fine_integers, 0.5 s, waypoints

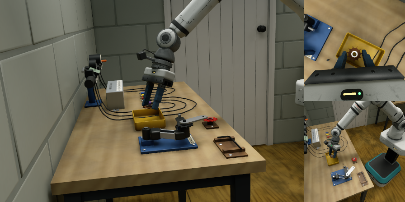R 726 -165 69, 41 12 -90, 27 -96 0, 44. Camera 1099 828 352, -35 -91 -25, -93 37 -7
72645,-16509,6866,-29774,-4174,-6743,4443

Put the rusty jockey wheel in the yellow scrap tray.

72582,-16512,5879,-29955,-3547,-6791,3446
